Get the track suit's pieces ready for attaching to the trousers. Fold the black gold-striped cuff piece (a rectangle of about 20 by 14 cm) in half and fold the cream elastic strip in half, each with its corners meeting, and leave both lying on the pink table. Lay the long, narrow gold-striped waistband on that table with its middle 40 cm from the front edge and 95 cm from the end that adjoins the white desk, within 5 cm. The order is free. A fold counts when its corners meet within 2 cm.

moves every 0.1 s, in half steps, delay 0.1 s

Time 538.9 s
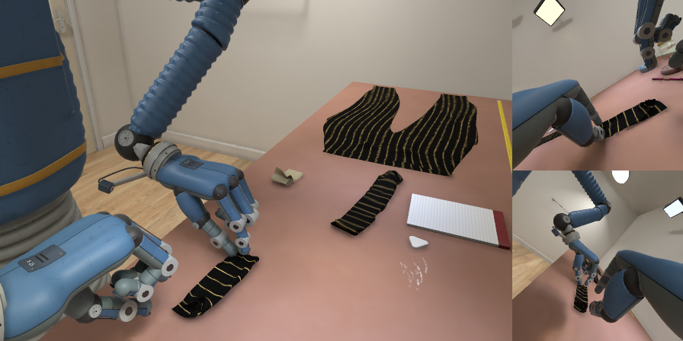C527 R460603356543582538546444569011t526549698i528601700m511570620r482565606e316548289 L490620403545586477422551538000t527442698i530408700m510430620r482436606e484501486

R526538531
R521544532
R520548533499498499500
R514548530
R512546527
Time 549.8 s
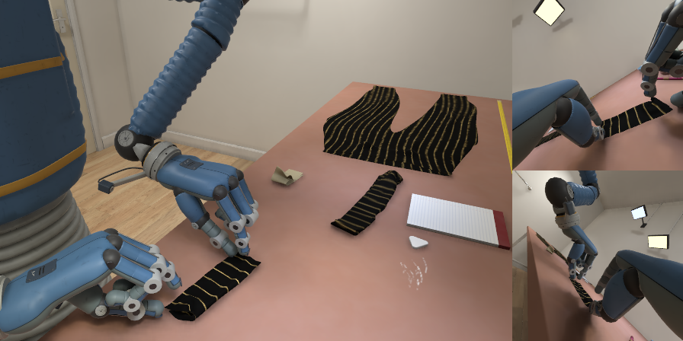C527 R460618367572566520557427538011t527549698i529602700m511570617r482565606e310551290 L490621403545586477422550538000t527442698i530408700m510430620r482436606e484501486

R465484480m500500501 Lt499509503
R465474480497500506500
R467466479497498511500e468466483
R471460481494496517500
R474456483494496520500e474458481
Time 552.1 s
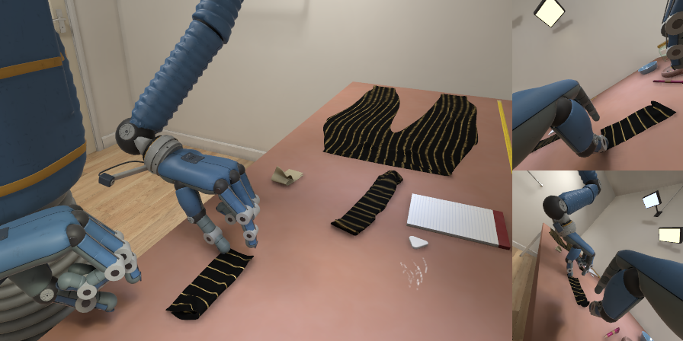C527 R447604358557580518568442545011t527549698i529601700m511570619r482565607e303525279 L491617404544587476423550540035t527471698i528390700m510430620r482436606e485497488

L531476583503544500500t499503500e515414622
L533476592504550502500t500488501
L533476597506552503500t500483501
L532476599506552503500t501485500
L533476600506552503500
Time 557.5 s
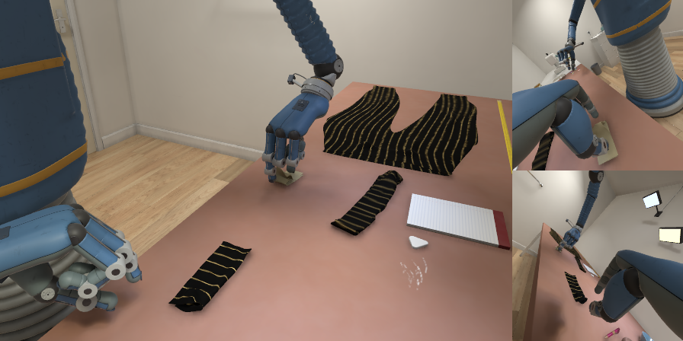C527 R447604359557580517568442545011t527549698i529601700m511570619r482565607e303525279 L519619486493599492561510578041t526471698i527379700m510430620r482436606e486472505

L497502500
L497506500
L497510500
L497510500
L497508500
L497496500
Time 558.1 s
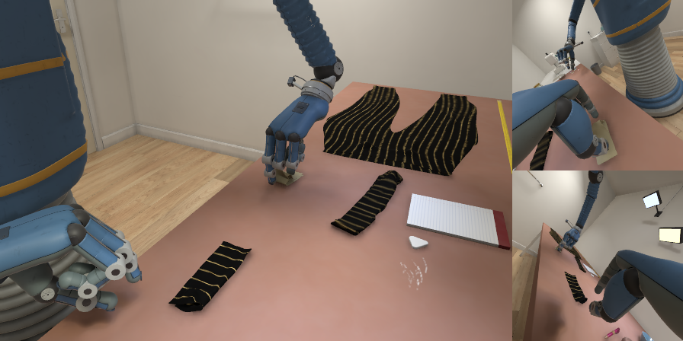C527 R447604359557580517568442545011t527549698i529601700m511570619r482565607e303525279 L519621485493599492561510578040t526471698i527379700m510430620r482436606e486474505

hold
hold
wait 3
Lt500496499i499502499
L500500503497500500500t500488500i500511500
L501502507t500485500i500513500
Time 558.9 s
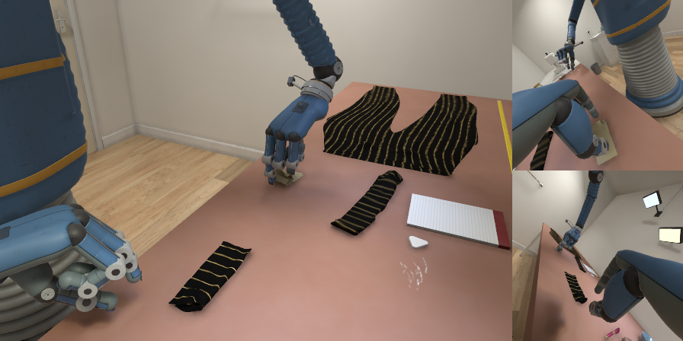C527 R447604359557580517568442545011t527549698i529601700m511570619r482565607e303525279 L519621485493599492561510578041t526471698i527379700m510430620r482436606e486473505

L504502510t500487500i501512500
L504500510496500501500i501509500m500499500
L504498510t501493498i501509498m500499498r500499499
L504498510t502484496i503518495m501500495r500499496
L504498510499498501500t503474493i504526492m500501495r500500495
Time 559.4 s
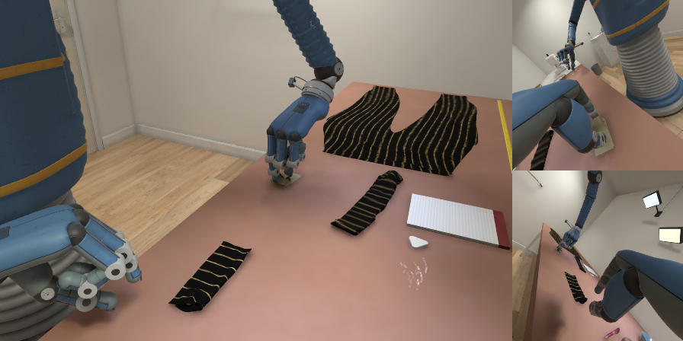C527 R447604359557580517568442545011t527549698i529601700m511570619r482565607e303525279 L520621487493599490562512578014t526453697i528396700m510430619r482436606e486475507

L504498510499498501500t502479494m500500495r500500495
L504498507497500503500t501487496i502512496m500500495r500500495
L505498509i502511497m500500495r500499495
L505498509t500490498i501509498m500500495r500499496
L505498509499500501500t500493499i500506499m500500495r500499496
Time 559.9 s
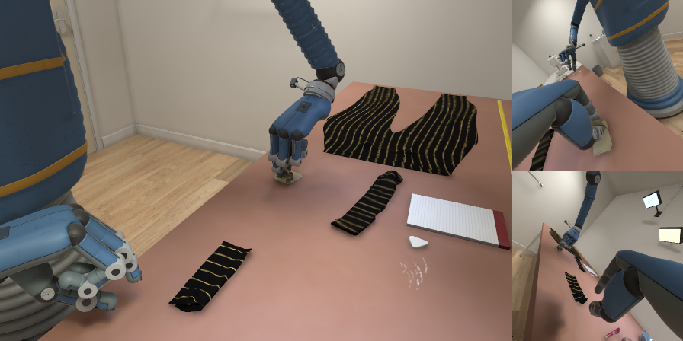C527 R447604359557580517568442545011t527549698i529601700m511570619r482565607e303525279 L521622488491599489561514578000t528438694i531412696m511430611r482435598e487478508

L504498507t500496500i500503500m500500495r500499496
L503498509499500501500t500499500i500501500m500500495r500499496
Lt500501501i500499501m500499496r500499497
Lt499502501i499498501m500498497r500498498
Lt499503501i499497501m500499500r500499500
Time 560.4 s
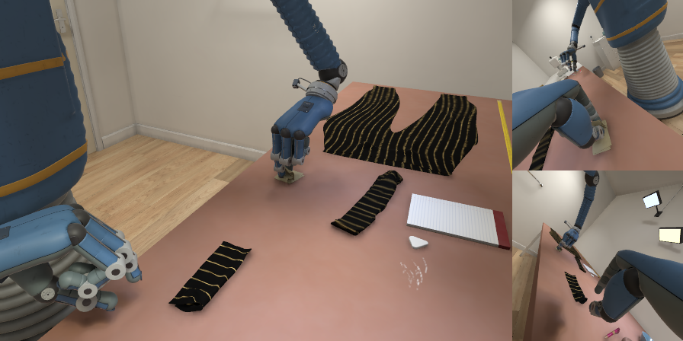C527 R447604359557580517568442545011t527549698i529601700m511570619r482565607e303525279 L522622490490599488561516578000t528439696i530411698m511430603r482433591e487480510

Li499497501m500500503r500500503
Lt499504501m500501506r500501505
Li500498501m500501507r500502506
Lm500501507r500502506
Lt500504501i500499500m500500506r500501505
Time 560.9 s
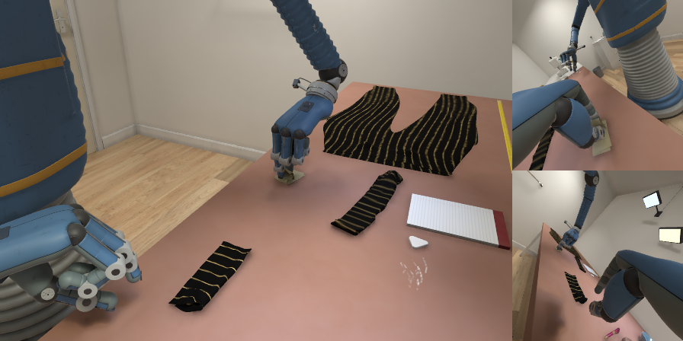C527 R447604359557580517568442545011t527549698i529601700m511570619r482565607e303525279 L522622490490599488561516578000t527441697i530407699m511430608r482433596e487480510

L497500500507500493500m500500505r500501504
L496504498513500488500m500500504r500501503
L494506497517500487500r500501503
L494508497517500487500m500500502r500500502
Li499499501
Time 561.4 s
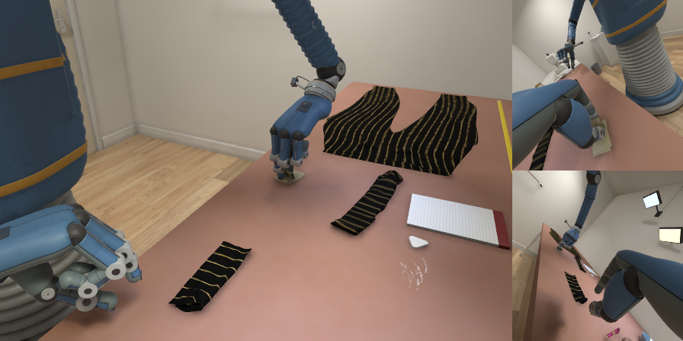C527 R447604359557581517568442545011t527549698i529601700m511570619r482565607e303525279 L522622490494600492562510578000t527441696i530407699m511430615r482435602e486476507

Lr500500501
Lm500500501
Li500499500r500500501
hold
hold
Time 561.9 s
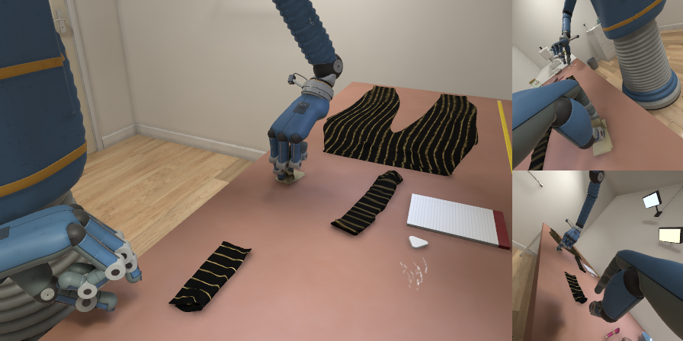C527 R447604359557580517568442545011t527549698i529601700m511570619r482565607e303525279 L522622490498600497562503578000t527443697i529406700m511430617r482435604e486473503

L499504501496500504500
L500502503490500507500
hold
hold
hold
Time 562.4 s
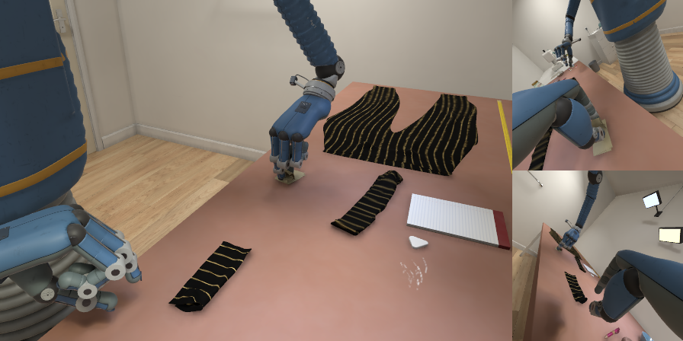C527 R447604358557580517568442545011t527549698i529601700m511570619r482565607e303525279 L523622490496600494562507578000t527443697i529406700m511430617r482435604e486475505

Lt499502501
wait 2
L496502498500500500500t499503501i499498501m500500501
L493502498501500499500t499510501i499492501r500500501
L492502494t499516501i498486500m499500502r500500502
L490502493503500497500t499518500i498486499
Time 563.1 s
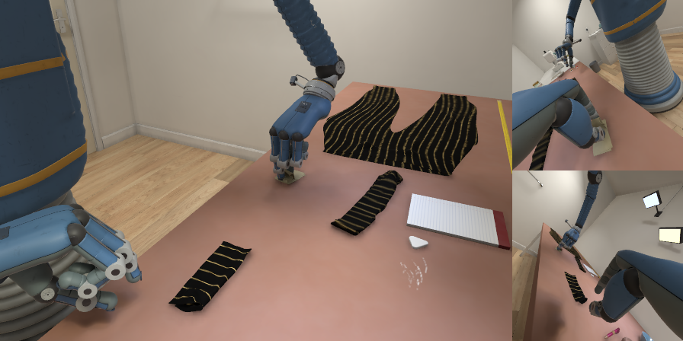C527 R447604359557580517568442545011t527549698i529601700m511570619r482565607e303525279 L522622490495600494562508578001t527443697i529403701m511430618r482435605e486475506

L490502493t500517501m500500501
L490504493503500497500t500515501
L490502493t500512501e500506494
L490504493t500510501
L490502493501500499500
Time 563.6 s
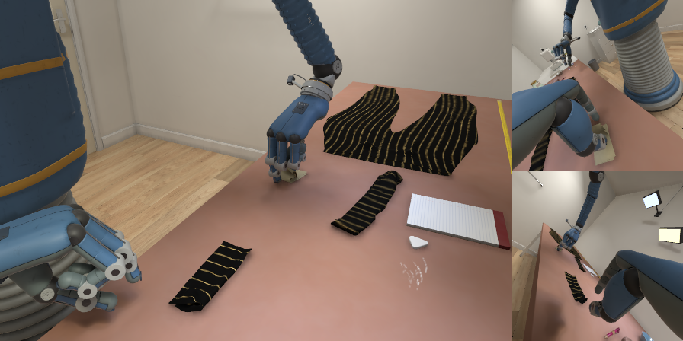C527 R447604358557580517568442545011t527549698i529601700m511570619r482565607e303525279 L521622488498600496562505578026t526461697i527390700m511430620r482435606e485472503

L490502493
L490504493t501504501
L490504493501500501500t501502501
Lt501500501
Lt501499501
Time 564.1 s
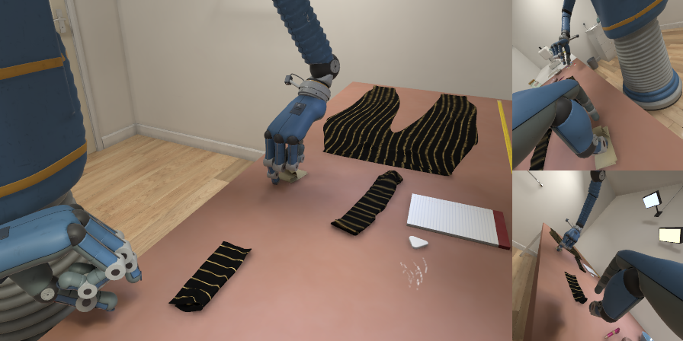C527 R447604359557580517568442545011t527549698i529601700m511570619r482565607e303525279 L520622487499600497562503579031t526466698i527390700m511430620r482435606e485470502

Lt501497501
Lt501495500
Lt502494500
Lt502494499
Lt502493499
hold
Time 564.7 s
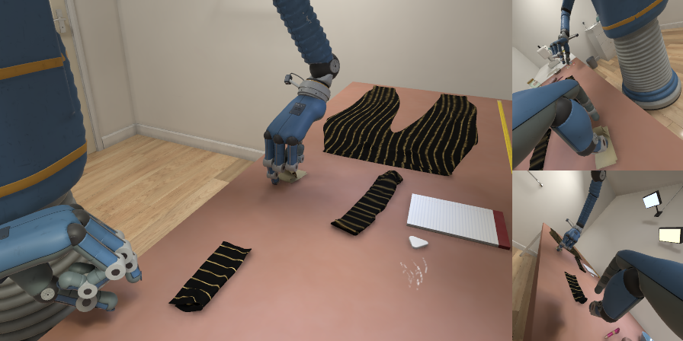C527 R447604359557580517568442545011t527549698i529601700m511570619r482565607e303525279 L520622486499600499562502579030t526465699i527390700m511430620r482435606e485470501

Lt501495500
Lt501496500
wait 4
L494490500
L494476500t500498499
L497460500t500499499
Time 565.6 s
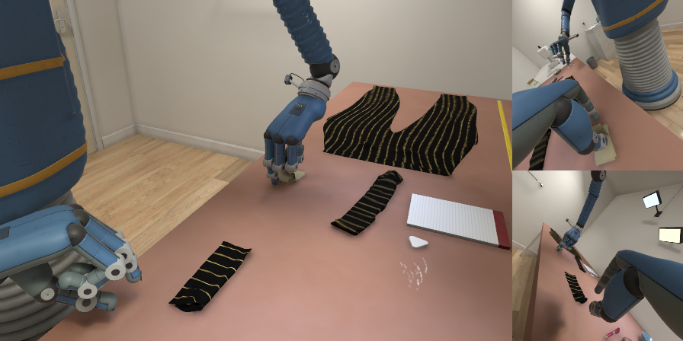C527 R447604359557580517568442545011t527549698i529601700m511570619r482565607e303525279 L520622486499600498562502578024t527459698i527390700m511430620r482435606e485470501

L500450503t500502500
L500458503
L500474503499500501500
Lt500501500
hold
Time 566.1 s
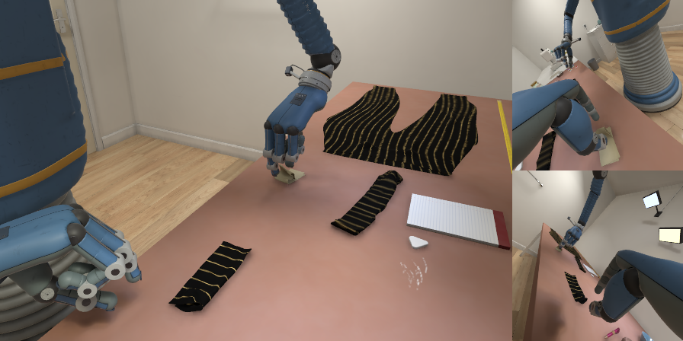C527 R447604359557580517568442545011t527549698i529601700m511570619r482565607e303525279 L520615486498600497562503578025t527460698i527390700m511430620r482435606e484465501

hold
hold
L504486507493504504500t499496500i500503500
L512476513485508511500t500495500i501504500
L522470523478514518500
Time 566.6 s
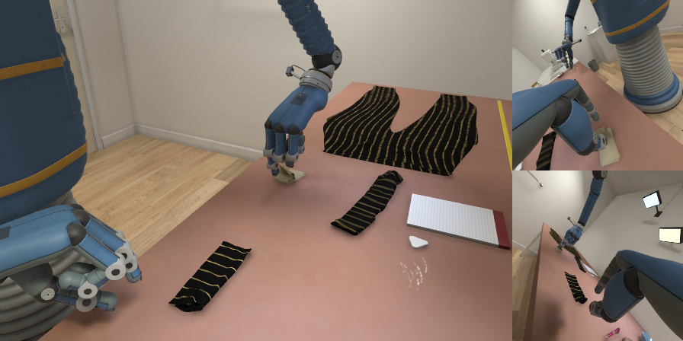C527 R447604359557580517568442545011t527549698i529601700m511570619r482565607e303525279 L520615487497600496562505578023t526459698i527391700m511430619r482435606e484465502

L526472531477514522500t500496500i500504500
L534480539478512520500t500497500i500504500
L538488544479506519500t500497500i500504500
L544496547481502515500t499497500i500504500
L544502547484500512500t499496500i500504500
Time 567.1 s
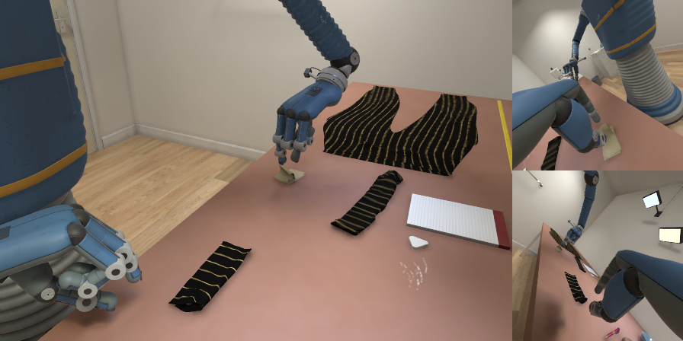C527 R447604359557580517568442545011t527549698i529601700m511570619r482565607e303525279 L525611491484597484566523571015t527454698i528396700m511430619r482435606e487480511

L534512539488500508500t500496500i501504500
L523520528t500496500i500504500
L508526512t500496500i500504500
L496528498503498494500t500496500i500504500
L489528491506498492500t500496500i501504500e503506492
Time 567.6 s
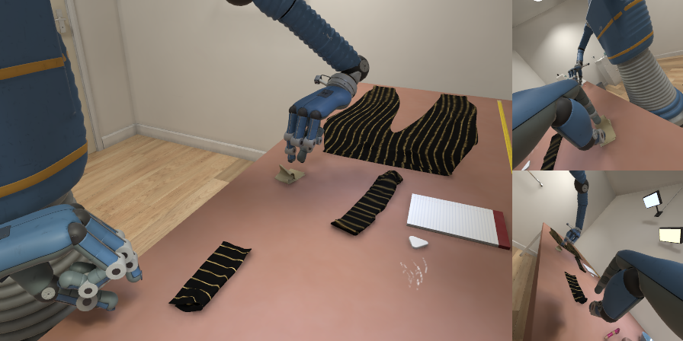C527 R447604359557581517568442545011t527549698i529601700m511570619r482565607e303525279 L531614497477594476565533569005t526447698i529403700m511430619r482435606e488501519

L486526488t500496500i501504500e499494487
L489516491506500495500t500496500i501504500e499500493
Lt500499500i500501500e499510493
Lt500494498i500506498m500500499r500500499
Lt500498500i500502500m499500500r500500501
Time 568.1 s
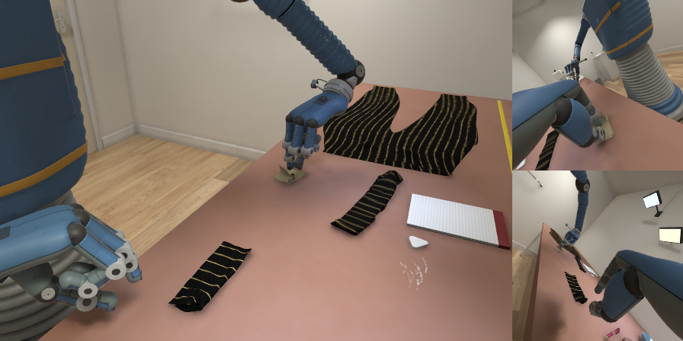C527 R447604359557580517568442545011t527549698i529601700m511570619r482565607e303525279 L530618496481596479565528570000t527442698i530408700m511430619r482435606e488499518

Lt501494498i501506498m500500499r500500499
Lt501488496i502512496m500500495r500500495
Lt500503501i500497501m500500501r500501500
L492500497503500497500t499503501i499497501m500500499r500500499
L486504494506500495500m500500497r500499498
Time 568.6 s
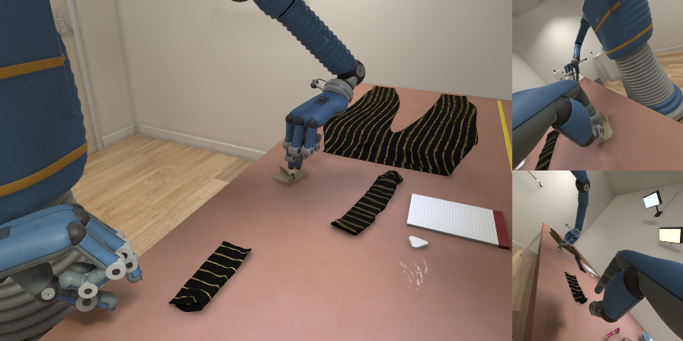C527 R447604359557580517568442545011t527549698i529601700m511570619r482565607e302525279 L530618496481596479566528570000t527438697i531412699m511430618r482436604e488498517

L482508489510500490500t501493498i501507498r500499496
L479508489512500489500t501486496i502513496m500500495r500500495
L482508492512500489500t501486496i502513496m500500495r500500495
L486508497509500492500t501494498i501506498m500500495r500499496
L492508497507500493500t499506502i499494502m500500509r500501508
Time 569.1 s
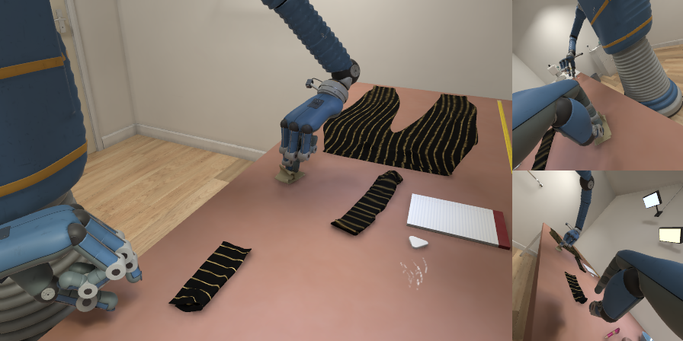C527 R447604359557580517568442545011t527549698i529601700m511570619r482565607e302525279 L528621495486598485567520572000t527435696i531415698m511430610r482435598e488490514

L493508498506500495500m500500510r500501509
L496506498
Lt500504501
Lt500505501r500500501
Li500501500
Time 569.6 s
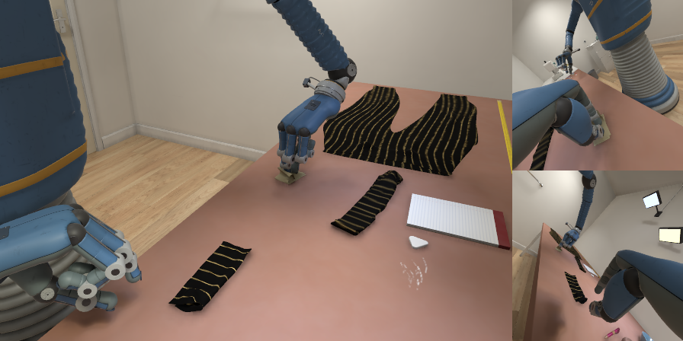C527 R447604359557580517568442545011t527549698i529601700m511570619r482565607e303525279 L527622494490599488567516572000t526437697i530409700m511430619r482435606e488487511

Lt500505502
Lt500506502
hold
Lt500507502
Lt500511502i500497500
Lt500521502i499488500
L496504498t500533501i498480500
L493504495501500499500t500539500i498482500
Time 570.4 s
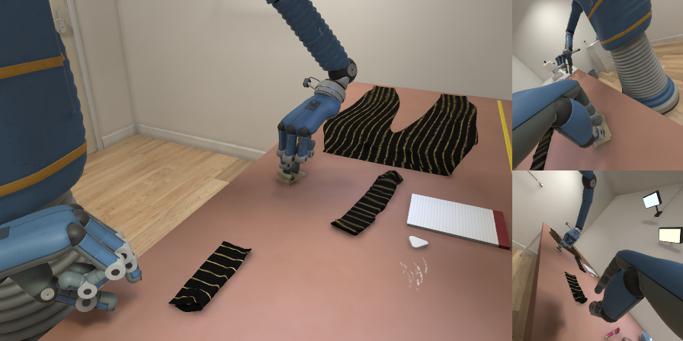C527 R447604358557580517568442545011t527549698i529601700m511570619r482565607e303525279 L527622494489599488567516572001t527443697i529403700m511430619r482436607e488487511

L490506495504500496500t500536500i498487500
L488508492506500495500t500529500
L486508494506500495500t500520500
L489508494504500496500t500513501
L487506495t500507501
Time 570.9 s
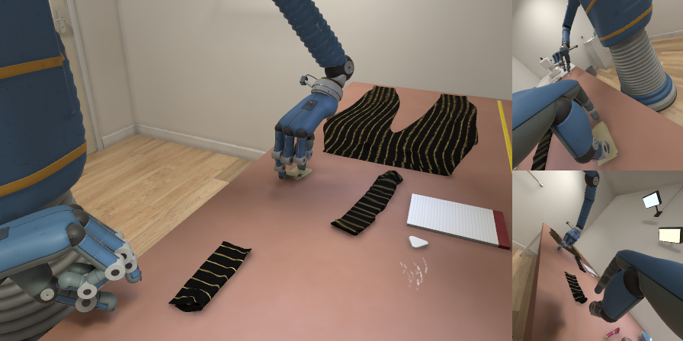C527 R447604358557580517568442545011t527549698i529601700m511570619r482565607e303525279 L526621493493599492568511573043t526477696i527387700m511430619r482436607e487481508

L488504492503500500500t500502502
L488504492503500500500t501498502
L486504491t501495502
L486504491500500500500t501491501
L485504490t501488501
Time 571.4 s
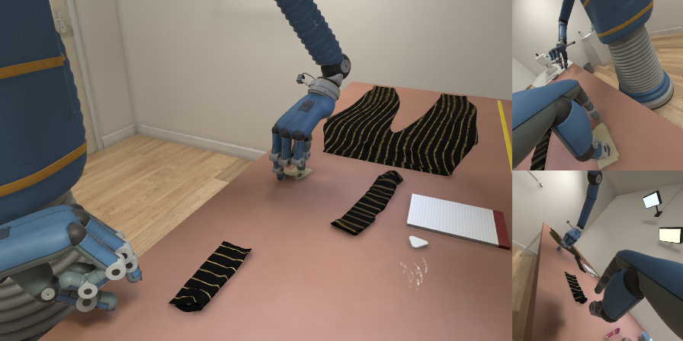C527 R447604359557580517568442545011t527549698i529601700m511570619r482565607e303525279 L525622492497600496568505573046t525480699i527387700m511430619r482436607e486477505

L485504490499500501500t502487500
L486504491t502487500
L486504491499500501500t501489499
L486502491t501491499
L486502491
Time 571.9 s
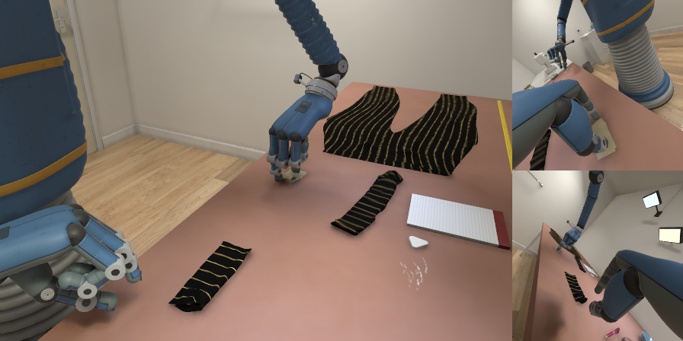C527 R447604358557580517568442545011t527549698i529601700m511570619r482565607e303525279 L523622490497600497568504573031t526465699i527387700m511430619r482436607e486474503

Lt501496499
Lt501498499
Lt501500499
hold
Lt500502500
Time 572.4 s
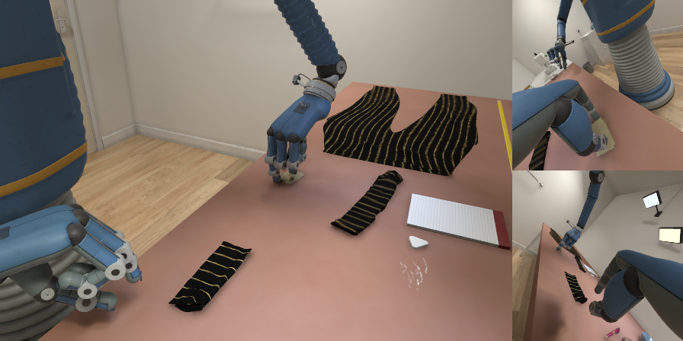C527 R447604358557580517568442545011t527549698i529601700m511570619r482565607e302525279 L522622489497600496568505573027t527460697i527387700m511430619r482436607e486474502

L497500500t500502501
Lt500503501
L499500501494500505500
L500500503490500510500t500504501
L501500504490500510500
Lt500504501
L500502503496500504500
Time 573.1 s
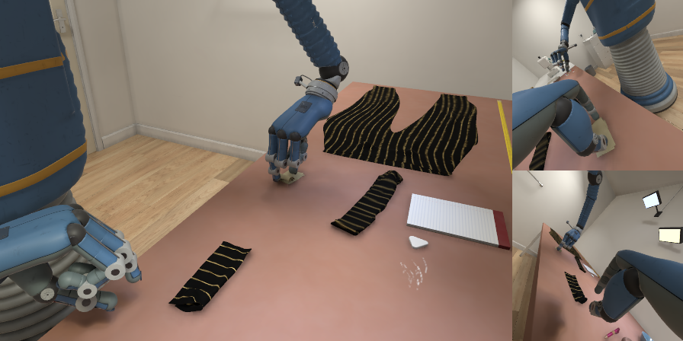C527 R447604359557580517568442545011t527549698i529601700m511570619r482565607e303525279 L522621489494600493568510573028t527462698i527387700m511430619r482436607e486477504

Lt500505501
Lt499506501
hold
Lt499500501i500505500
L498504504t499490500i501513500
L500504506497500503500t499489500i501514500
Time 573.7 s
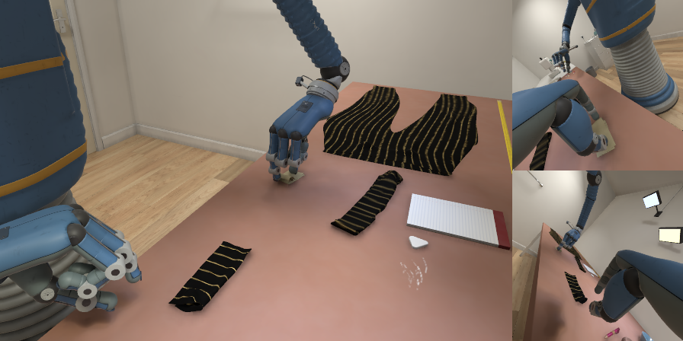C527 R447604358557580517568442545011t527549698i529601700m511570619r482565607e303525279 L522621489493599492568511573027t527462698i527387700m511430619r482436607e487478505

L500504506t500488500i502514500
L501502507496500504500t500489500i501507500
L501502507496500504500t500491500i501507500
L501502507t500499499i500505499r500500499e506536519
L501502507496500504500t501496499i501510498m500500496r500499496e505536520
